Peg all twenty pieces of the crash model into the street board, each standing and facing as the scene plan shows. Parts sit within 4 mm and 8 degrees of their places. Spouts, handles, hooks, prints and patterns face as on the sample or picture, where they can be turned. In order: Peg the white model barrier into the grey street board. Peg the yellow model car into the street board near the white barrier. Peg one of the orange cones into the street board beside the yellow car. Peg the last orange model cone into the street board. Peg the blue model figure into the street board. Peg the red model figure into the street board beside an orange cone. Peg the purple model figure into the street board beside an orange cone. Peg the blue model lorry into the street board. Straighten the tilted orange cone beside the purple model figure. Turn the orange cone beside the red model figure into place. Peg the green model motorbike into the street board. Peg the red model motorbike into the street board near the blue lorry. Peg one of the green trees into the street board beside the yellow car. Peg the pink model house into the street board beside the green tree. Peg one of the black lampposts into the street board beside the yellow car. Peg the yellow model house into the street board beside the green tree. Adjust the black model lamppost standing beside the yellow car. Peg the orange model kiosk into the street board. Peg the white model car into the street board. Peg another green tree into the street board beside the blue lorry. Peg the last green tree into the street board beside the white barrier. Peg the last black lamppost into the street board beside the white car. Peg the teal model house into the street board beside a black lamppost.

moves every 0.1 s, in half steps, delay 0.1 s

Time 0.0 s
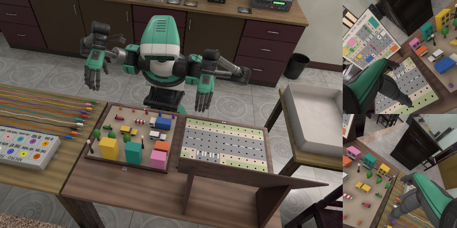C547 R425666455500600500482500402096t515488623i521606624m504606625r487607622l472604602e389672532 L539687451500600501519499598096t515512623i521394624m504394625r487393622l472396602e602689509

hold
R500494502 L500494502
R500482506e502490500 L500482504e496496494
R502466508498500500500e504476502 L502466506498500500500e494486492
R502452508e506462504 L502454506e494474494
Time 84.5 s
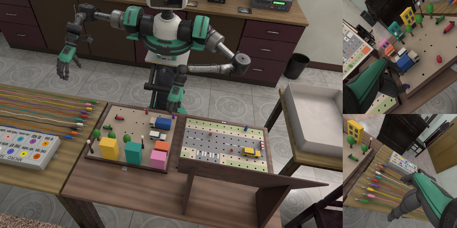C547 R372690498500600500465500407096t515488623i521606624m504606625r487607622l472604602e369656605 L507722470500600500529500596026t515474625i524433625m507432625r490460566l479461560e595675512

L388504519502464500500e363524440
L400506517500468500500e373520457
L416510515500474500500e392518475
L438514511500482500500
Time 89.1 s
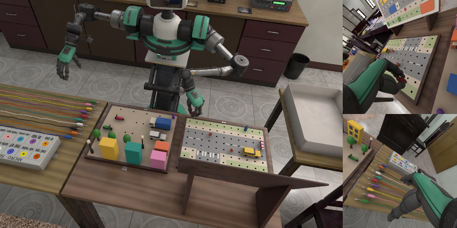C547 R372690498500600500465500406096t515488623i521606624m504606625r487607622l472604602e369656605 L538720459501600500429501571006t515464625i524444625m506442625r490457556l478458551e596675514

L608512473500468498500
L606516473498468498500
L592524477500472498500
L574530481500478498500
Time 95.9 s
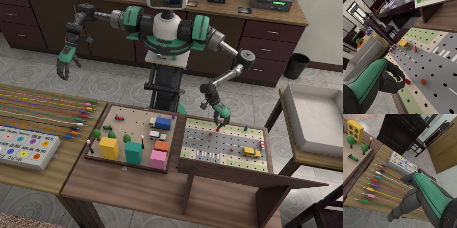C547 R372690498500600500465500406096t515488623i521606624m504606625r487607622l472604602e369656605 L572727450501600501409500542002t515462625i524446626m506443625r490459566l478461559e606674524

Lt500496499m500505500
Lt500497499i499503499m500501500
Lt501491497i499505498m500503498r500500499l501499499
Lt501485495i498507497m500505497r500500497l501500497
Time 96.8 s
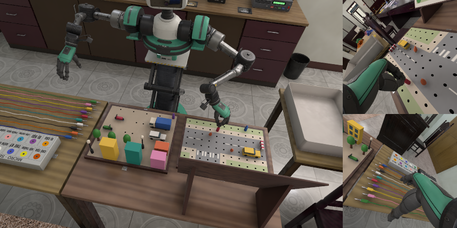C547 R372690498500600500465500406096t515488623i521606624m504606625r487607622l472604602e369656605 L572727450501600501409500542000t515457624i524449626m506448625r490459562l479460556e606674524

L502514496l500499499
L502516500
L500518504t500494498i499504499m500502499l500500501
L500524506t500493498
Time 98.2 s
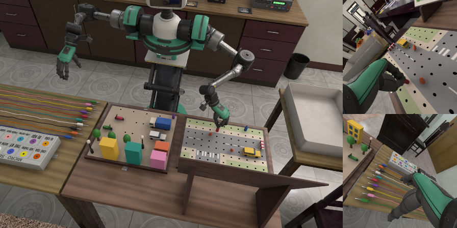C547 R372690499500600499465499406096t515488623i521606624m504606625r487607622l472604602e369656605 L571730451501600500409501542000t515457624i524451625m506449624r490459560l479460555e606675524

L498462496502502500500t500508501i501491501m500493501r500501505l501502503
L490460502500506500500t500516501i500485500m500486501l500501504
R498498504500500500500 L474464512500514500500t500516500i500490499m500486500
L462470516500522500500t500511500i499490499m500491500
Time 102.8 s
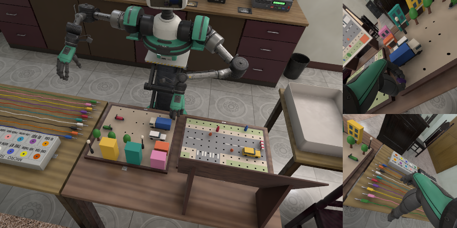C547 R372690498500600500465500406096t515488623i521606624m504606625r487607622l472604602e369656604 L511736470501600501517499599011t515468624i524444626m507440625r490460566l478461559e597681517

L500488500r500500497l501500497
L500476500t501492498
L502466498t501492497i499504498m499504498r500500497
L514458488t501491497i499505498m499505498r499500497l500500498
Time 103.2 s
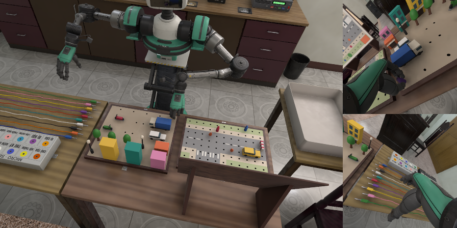C547 R372690498500600500465500406096t515488623i521606624m504606625r487607622l472604602e369656604 L511734470501600501517499599009t515466624i523443625m507441625r491460563l479461557e597680517

L530456474l500500498
L553462453498500500500t501490497r500500497l501499498
L573474435r500499497l501499498e536466528
L585486423
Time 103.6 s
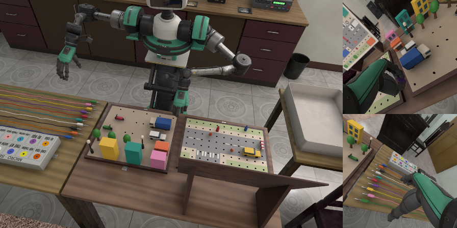C547 R372690498500600500465500406096t515488623i521606624m504606625r487607622l472604602e369656604 L516725464501600500517499599008t515465624i523443625m506442625r490460560l479460555e601676519

L589492421t500491497i499505498r500499497l500500498
L587500421t500489497i499506498m500506498l500500498
L587502421t500487497i499507498
L587504421498500500500t501486495m500507497r499499499l500499499
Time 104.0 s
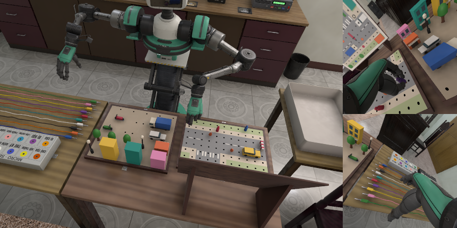C547 R372690498500600500465500406096t515488623i521606624m504606625r487607622l472604602e369656604 L534724448500600500517500599008t515465624i523444625m506442625r490459557l479460552e606672524

L587504423t501486495
L587504423t501485495i499508497m500508497r499498499
L585504421498500502500
L585508421
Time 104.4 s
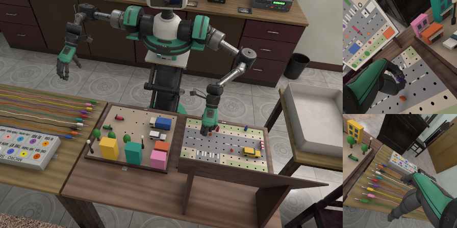C547 R372690498500600500465500406096t515488623i521606624m504606625r487607622l472604602e369656604 L551724432500600500517500599007t515465624i524444625m506442625r490458556l478459551e607671524

L583510423496500500500e482500478
L575512431
L563512443
L544516459
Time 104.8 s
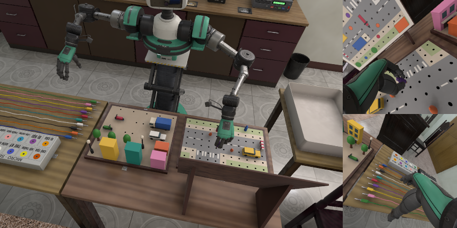C547 R372690498500600500465500406096t515488623i521606624m504606625r487607622l472604602e369656604 L568726416500600498517502599007t515465624i524445625m507442625r490457556l478459551e603672520

L530518472
L514518486
L506512494t501488496i498506498
Lt501491497i498505498m499507497
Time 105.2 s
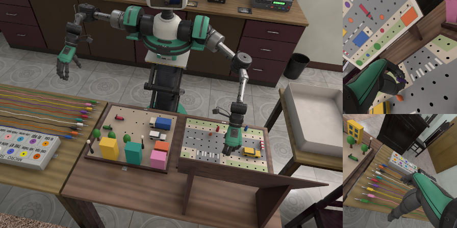C547 R372690498500600500465500406096t515488623i521606624m504606625r487607622l472604602e369656604 L575730410500600498517502599007t515465624i524445625m507442625r490457556l478459551e599674516

L500502500
hold
Lt502489497m500506497
hold
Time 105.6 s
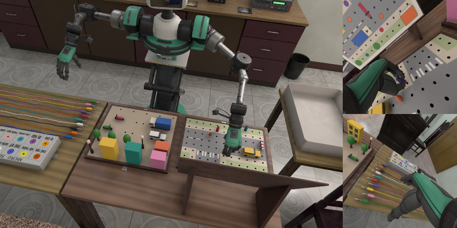C547 R372690498500600500465500407096t515488623i521606624m504606625r487607622l472604602e369656604 L575731409500600498517502599007t515466624i523445625m506442625r490457556l478459551e599674516

hold
L500502502
L500506502
L500508500
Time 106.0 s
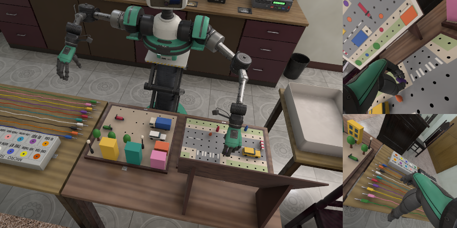C547 R372690498500600500465500406096t515488623i521606624m504606625r487607622l472604602e369656604 L575731410500600498517502599007t515466624i523445625m506443625r490457556l478459551e599674516

L500508500
L500510500
L500512502
hold
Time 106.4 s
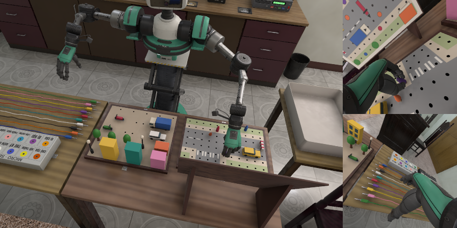C547 R372690498500600500465500406096t515488623i521606624m504606625r487607622l472604602e369656604 L575733410500600498516502599007t515466624i523445625m506443625r490457556l478459551e599675516

Lt500487496
L502506500t500486495m500506497
Lt500484495i499506498m500507497
hold
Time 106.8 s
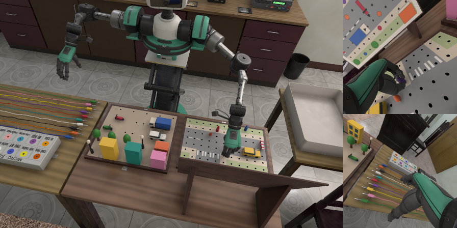C547 R372690498500600500465500406096t515488623i521606624m504606625r487607622l472604602e369656604 L575733410500600497517503599007t515466624i523445625m506443625r490457556l478459551e599675516

Lt501485495
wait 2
L500510500t502477491i497511496m499511495
L500514500502500500500t503470487i497514494m499515493
L500516500t503470486m499515492
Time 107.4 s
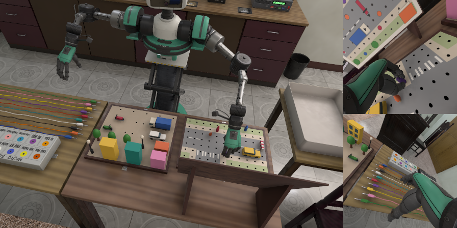C547 R372690498500600500465500406096t515488623i521606624m504606625r487607622l472604602e369656604 L576734410500600497516503599007t515465624i524445625m507442625r490457556l478459551e599675516

L502520502t503470486
Lm497516492
L500514502
hold
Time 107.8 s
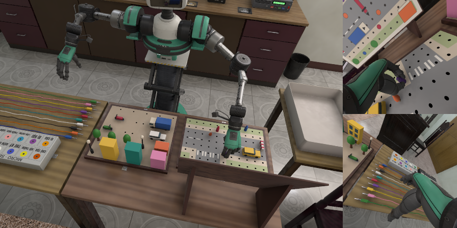C547 R372690498500600500465500406096t515488623i521606624m504606625r487607622l472604602e369656604 L576735410500600497516503599005t514464624i525446625m509441625r490457556l478459551e598676516

Lt505472487m498518491
hold
hold
Lt505474488m503518490
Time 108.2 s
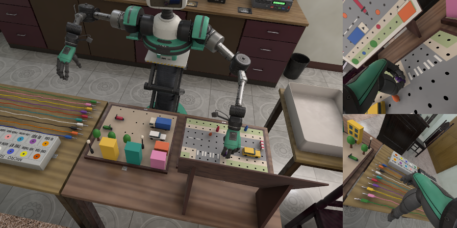C547 R372690498500600500465500407096t515488623i521606624m504606625r487607622l472604602e369656604 L575735410500600498517502599002t514462623i524448624m502442625r490457556l478459551e598676516

hold
Lt503481492i498507497m504515492
L502504498t500494498i499502499m502505498
L500502496t500501500i500499500m500498501
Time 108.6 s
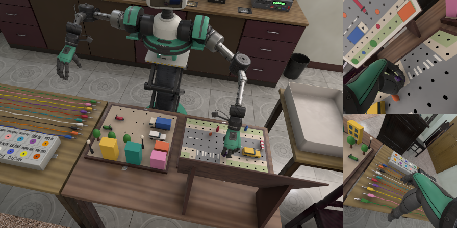C547 R372690498500600500465500406096t515488623i521606624m504606625r487607622l472604602e369656604 L575735410500600498517502599000t516460622i524449624m501444624r490457556l478459551e598676516

Lt499502500m500497500
Lt500502500i500498500m500497500
L502502498t500502500i500497500m500497500
L502498498t500506500i501490501m500494500r500501502l500501502
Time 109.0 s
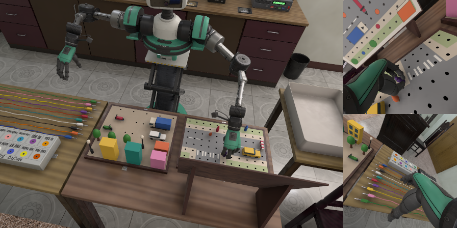C547 R372690498500600500465500406096t515488623i521606624m504606625r487607622l472604602e369656604 L575735410500600498517502599004t515464623i524449623m501440625r490457556l478459551e598676516

L502490500t500508501i501485502m502492500r500502504
L500478500t500508501i500485501m504495500r501503505l500502505
L500460500t500504501i499493501m503499500r500501506
L500448500i499499501m503501501
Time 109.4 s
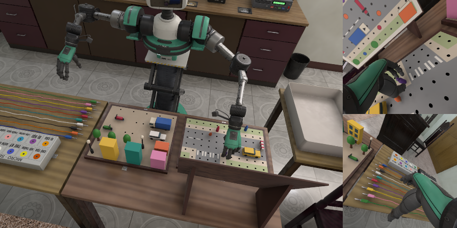C547 R372690498500600500465500406096t515488623i521606624m504606625r487607622l472604602e369656604 L575733410500600498516502599023t515472624i524433625m503433625r490460560l478460555e598675516

L500460502502500500500m502501501r500500504l501500502
L500484502504500500500m502500500l501500502
Lr500500502
Ll500500502
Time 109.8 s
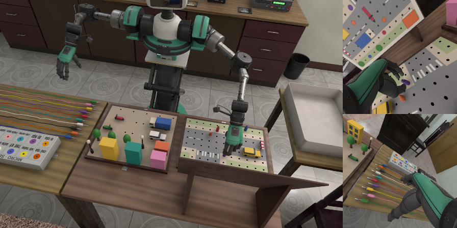C547 R372690498500600500465500407096t515488623i521606624m504606625r487607622l472604602e369656604 L575726410500600500516500599023t515472624i524434626m506434626r490460565l479461558e599673516

Lr500500501
Lt500496500i500506499m500505500
hold
Li500506500m500505500
Lt500497500i500504500m500505500
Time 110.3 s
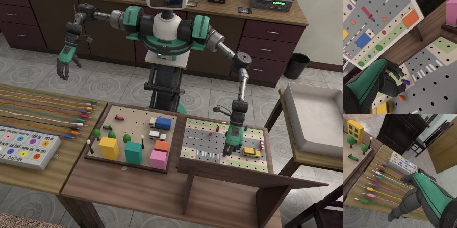C547 R372690498500600500465500406096t515488623i521606624m504606625r487607622l472604602e369656604 L575726410500600500516500599017t515470624i524438625m506437625r490460566l478461559e599673516

Lt500497500i500504500m500505500
Li500505500m500505500
Lt500497500i500504500m500505500
Lt500497500i500505500m500505500
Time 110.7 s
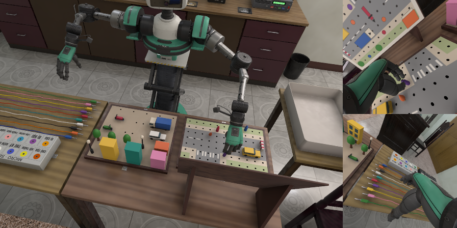C547 R372690498500600500465500406096t515488623i521606624m504606625r487607622l472604602e369656604 L575726410500600500516500599008t515466624i524443625m506443625r490460566l478461559e599673516

Lt500497500i500505500m500505500
Lt500496500
hold
Lt500496501
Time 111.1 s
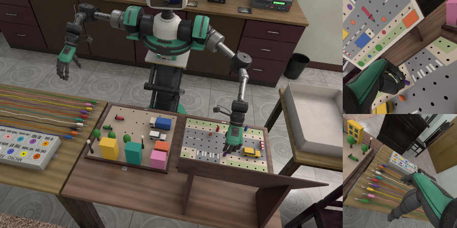C547 R372690498500600500465500406096t515488623i521606624m504606625r487607622l472604602e369656604 L575726410500600500516500599000t515463624i524448626m506449625r490460566l478461559e599673516

Lt500496500
Lt500496500
Lt500495498i499503499m500503499
Lt501490496i498506498m500505497r500500497l501500498
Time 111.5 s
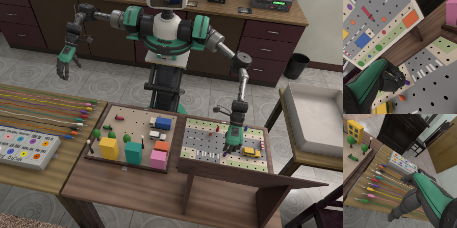C547 R372690498500600500465500406096t515488623i521606624m504606625r487607622l472604602e369656604 L575726410500600500516500599000t515459625i524449626m506449626r490460566l478461559e599673516

hold
Lt500497499i499502499m500502499r500500497l501499497
L502504500i500502499r500500497l501500497
L502510500r500500497l500500498
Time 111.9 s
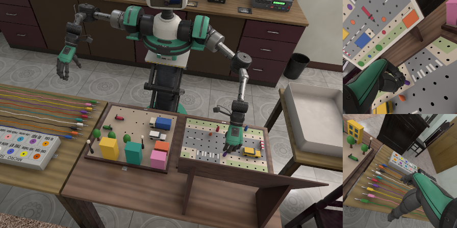C547 R372690498500600500465500406096t515488623i521606624m504606625r487607622l472604602e369656604 L575726410500600500516500599000t515458624i523450625m506450625r490460563l479460557e599673516

L500516500r500499498l500499498
L500518500l500499499
L502524502
L502528504m500499501
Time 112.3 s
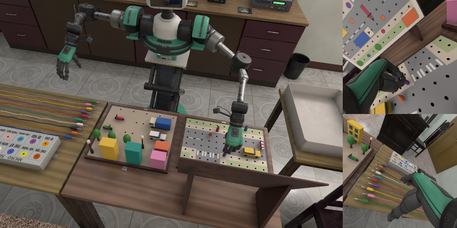C547 R372690498500600500465500406096t515488623i521606624m504606625r487607622l472604602e369656604 L576728410500600499516501599000t515459624i524450625m506453623r490459561l479460555e598674516

L502530504
L502534504
L504532502t501490497i498504499m500501500
Lt501484494i497507498m500505498r500499498l500500499
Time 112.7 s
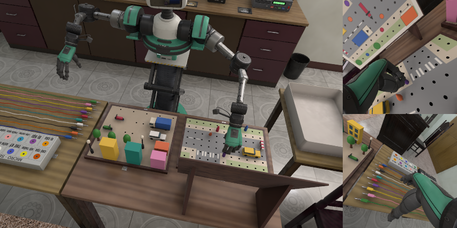C547 R372690498500600500465500406096t515488623i521606624m504606625r487607622l472604602e369656604 L576730410500600498516502599000t515460624i524451625m506453624r490459561l479460555e599675516

Lt502483493i497508497m500506497l500499498
Lt501485495i498506498m500505498r500499497
Lt501491497i499503499m500502499
Lt500493498i499502499m500501500r499500500l500501500
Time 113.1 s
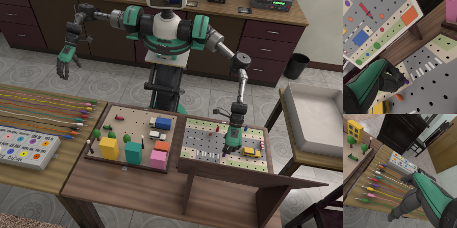C547 R372690499500600500465500406096t515488623i521606624m504606625r487607622l472604602e369656604 L576730410499600498516502599000t515459624i524453625m506453624r490458558l478459553e599675516

Li499502499m500502500r500501502l500501502
hold
Lt501490497i499502500
L500512500t501490497i499500500r500500501l501500501
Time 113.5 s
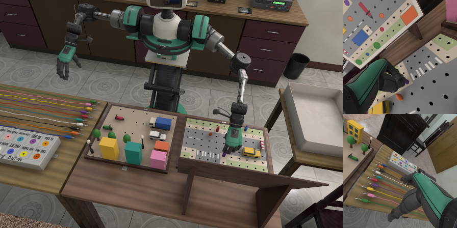C547 R372690498500600500465500406096t515488623i521606624m504606625r487607622l472604602e369656604 L576730410500600498516502599000t515461625i523455624m506455624r490459560l478460554e599675516

L498484496t501495498i502493502m500495501r500500502l501501502
L494464496t500500499i500493501m500492501r500500504l501502503e502480496
L490454498t500508500i500488501m500486501l500502503
L478460514t500514500i500488499m500483501
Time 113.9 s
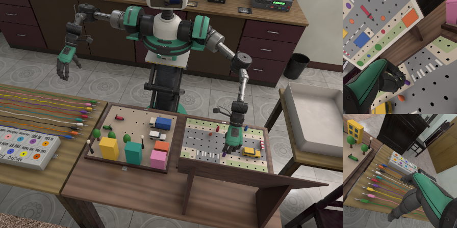C547 R372690497500600500465500407096t515488623i521606624m504606625r487607622l472604602e369656604 L575726410500600500517500599000t515459624i524448626m506448625r490459563l479461557e599673516

L456464525t500518500i500482500m500482500r500500502l500500502
L432470535t500519500i500482500m500482500
L413478545t500517500i500481500m500484500
L399488551i500488500r500501501
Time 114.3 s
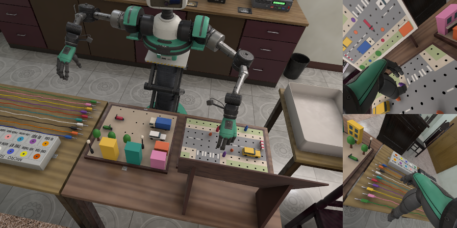C547 R372690498500600500465500407096t515488623i521606624m504606625r487607622l472604602e369656604 L565719415500600500516500599037t515479624i524428626m506426625r490459565l479462559e601670517

L395492553t500506500
L395496555e492496490
L397498555
L397500553
